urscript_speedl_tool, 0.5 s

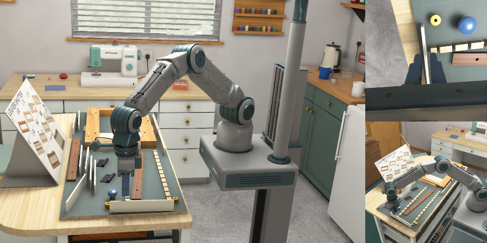R -134 625 1128, 0 100 1, -14 -1 99, 13. Base. Camera 708, 2 33 94, 100 -6 0

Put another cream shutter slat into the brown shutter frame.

speedl(in_tool([-0.001, -0.005, 0.020, 0.00, 0.00, 0.00]), a=5)
rq_move(225)
set_base([0.000, 0.000, 0.000])
